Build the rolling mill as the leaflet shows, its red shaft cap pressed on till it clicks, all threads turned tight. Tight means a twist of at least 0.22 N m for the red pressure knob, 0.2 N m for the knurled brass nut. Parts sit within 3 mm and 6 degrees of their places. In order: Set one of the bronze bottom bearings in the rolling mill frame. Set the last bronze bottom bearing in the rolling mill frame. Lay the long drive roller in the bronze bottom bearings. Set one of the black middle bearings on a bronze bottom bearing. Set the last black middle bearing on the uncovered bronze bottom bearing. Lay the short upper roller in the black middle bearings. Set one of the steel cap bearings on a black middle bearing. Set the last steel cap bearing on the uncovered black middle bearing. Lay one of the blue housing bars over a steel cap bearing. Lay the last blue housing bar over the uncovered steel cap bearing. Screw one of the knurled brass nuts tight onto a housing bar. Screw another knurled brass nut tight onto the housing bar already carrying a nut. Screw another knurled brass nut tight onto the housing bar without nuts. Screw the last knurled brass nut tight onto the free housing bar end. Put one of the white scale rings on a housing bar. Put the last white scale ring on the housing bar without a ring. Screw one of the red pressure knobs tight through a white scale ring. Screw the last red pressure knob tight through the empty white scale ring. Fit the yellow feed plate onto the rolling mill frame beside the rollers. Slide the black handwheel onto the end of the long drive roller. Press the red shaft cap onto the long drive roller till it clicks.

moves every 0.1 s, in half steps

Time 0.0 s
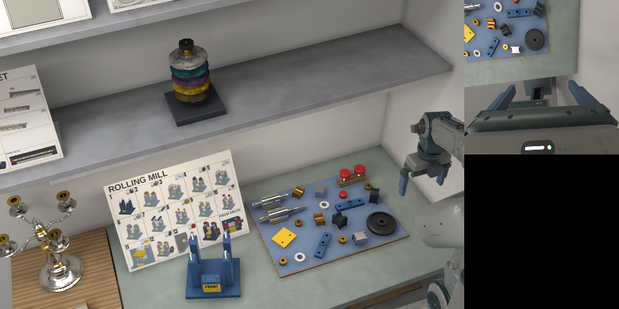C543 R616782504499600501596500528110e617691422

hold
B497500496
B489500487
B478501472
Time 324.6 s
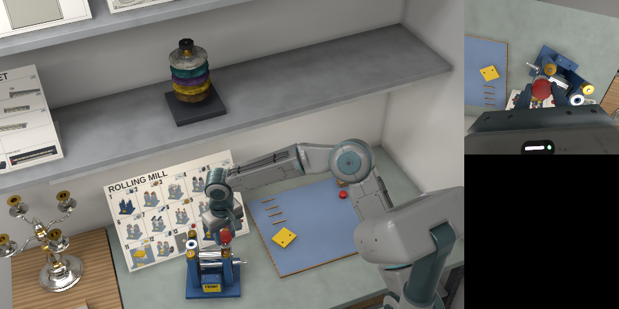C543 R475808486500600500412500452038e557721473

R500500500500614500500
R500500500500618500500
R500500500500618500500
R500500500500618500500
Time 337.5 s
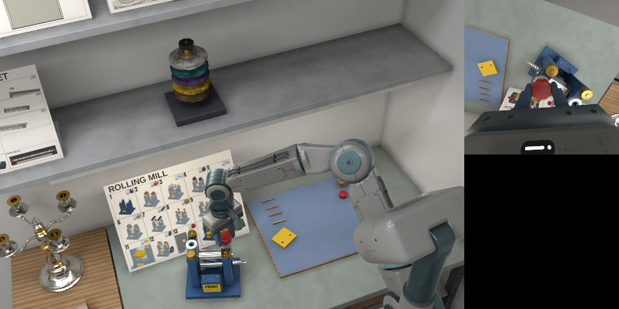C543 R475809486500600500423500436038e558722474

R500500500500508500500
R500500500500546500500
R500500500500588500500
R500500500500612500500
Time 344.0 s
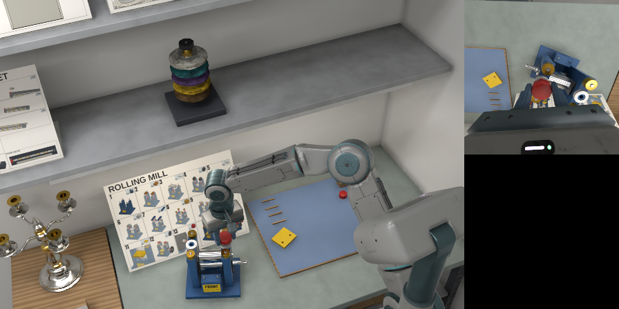C543 R475809486500600500410500457039e556720472

R500500500500524500500e500498500
R500500500500570500493
R500500500500606500500
R500500500500618500500
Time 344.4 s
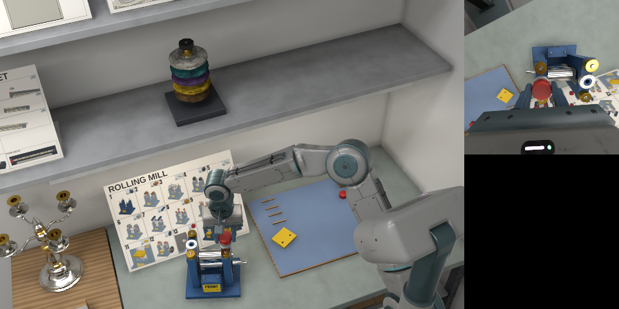C543 R475809486500600500400500507038e555719469

R500500500500618500500
R500500500500620500500
R500500500500620500500
R500500500500620500500
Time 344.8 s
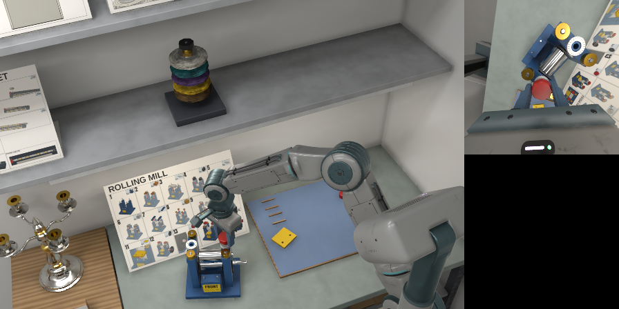C543 R475809486499600499437500578038e552715463

R500500500502620500500
R500500500502620500500
R500500498500620500500
R500500498500620500500
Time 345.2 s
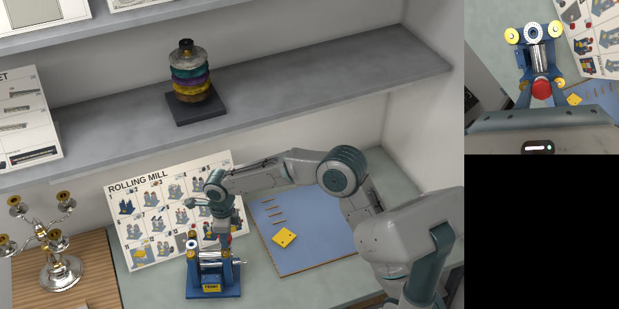C543 R475809486499600500506500600038e548713456

R500500498500620500500
R500500498500620500500
R500500498500618500500
R500500498500618500500
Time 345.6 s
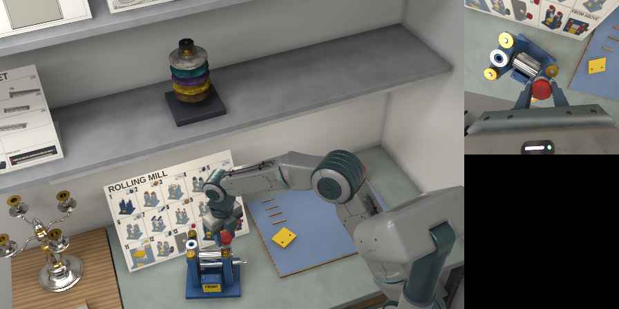C543 R475810486499600500584501555038e545711450

R500500498500620500500
R500500498500620500500
R500500498500620500500
R500500498500620500500
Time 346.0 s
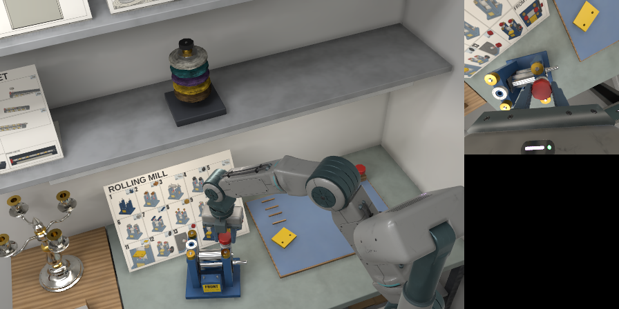C543 R475810486499600500597501475038e542711445

R500500498500620500500
R500500498500620500500
R500500498500618500500e487502481
R500500498500618500500
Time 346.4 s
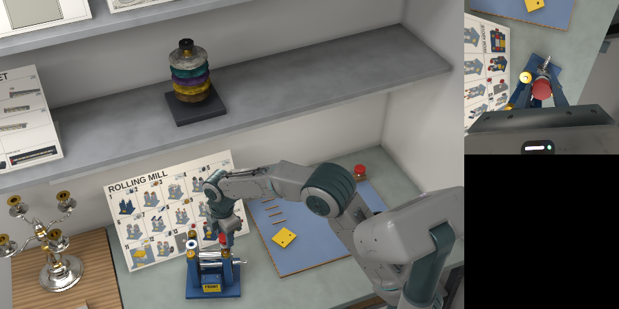C543 R475810486499600500547500412038e538711440

R498500498500596500500
R498500498500552500500
hold
hold
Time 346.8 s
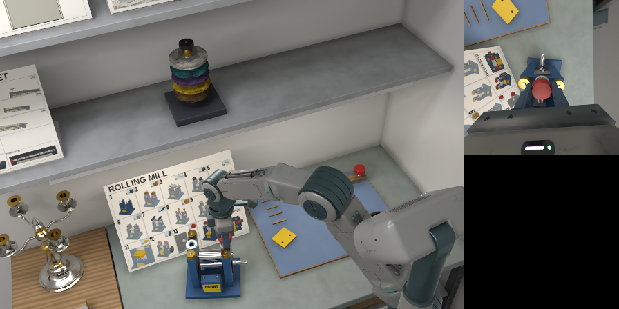C543 R475810486499600500517500401039e537711438

R500500498500502500510
R500500498500502500507
hold
hold
R502496502
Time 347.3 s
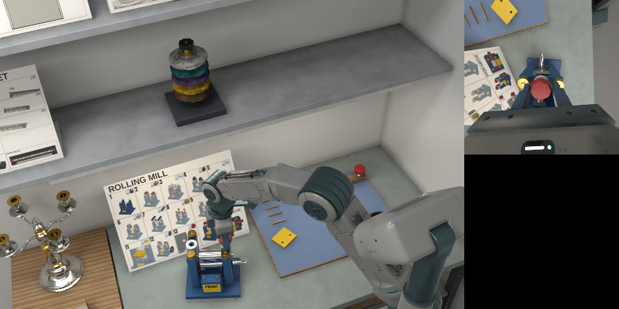C543 R475810486499600500516500401045e537711438

R502482500
R502466500
R508456500
R518458502
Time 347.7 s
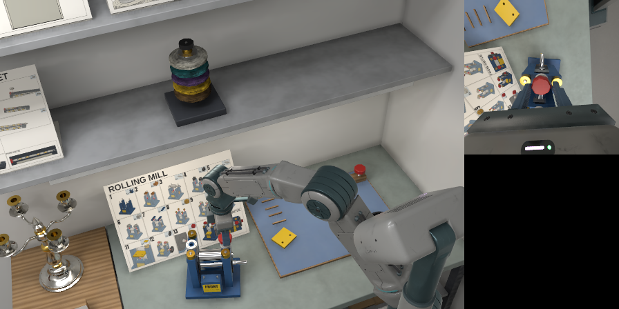C543 R475805486499600500515500401045e539709437

R551474502500498500500
R582492508500496500500
R602506529500486500500
R606514552500474500500
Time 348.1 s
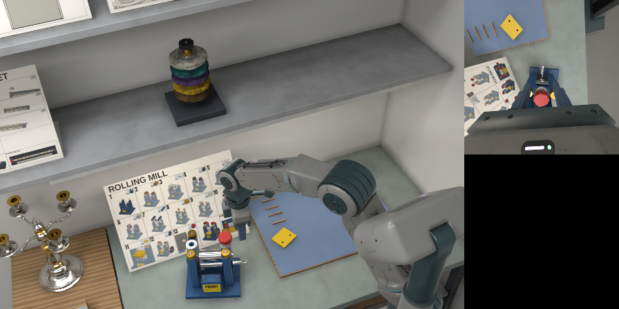C543 R489801488499600501519501402045e548704435

R603522576498462500500
R601526588498456500503
R599528593500454500500
R601528594502454500500
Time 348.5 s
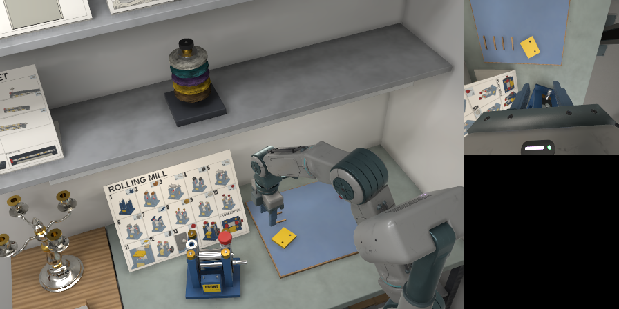C543 R507806503499600500543500410048e555704444

R602528592500452498500
R601528594500452498500
R599528593500452500500
R601526594500454500500
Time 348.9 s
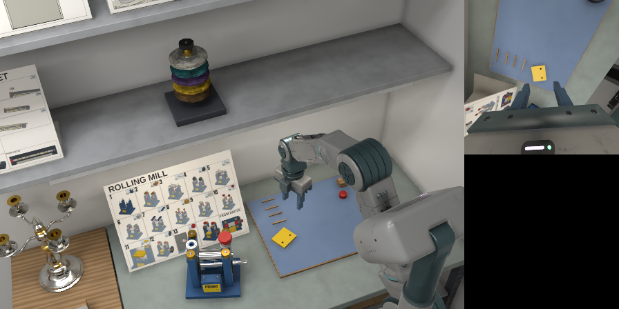C543 R530812524499600500572501431048e561707456

R601526594500454500500
R599528593502452500500
R599528593502452500500
R599528593502452500503
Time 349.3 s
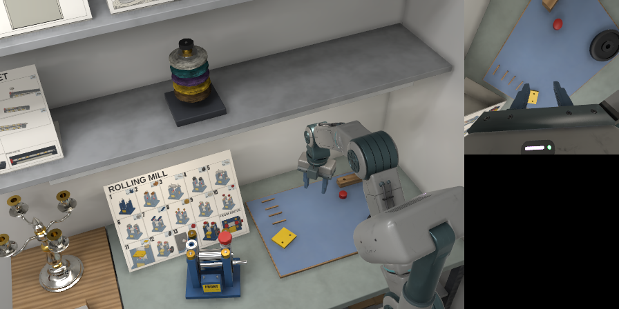C543 R550817543499600500591501458048e569714470

R601528594500454500500
R599528593500454500500
R599528593502454500500
R599528593502452500500
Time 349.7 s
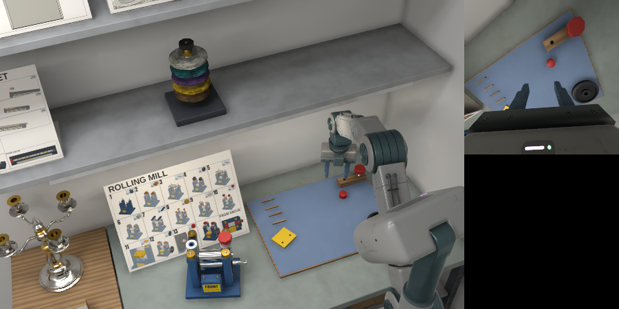C543 R570823562499600500599501489051e579725484

R599528593502452500500
R596526591500456498500
R581524575500462498500
R562522557502470500500
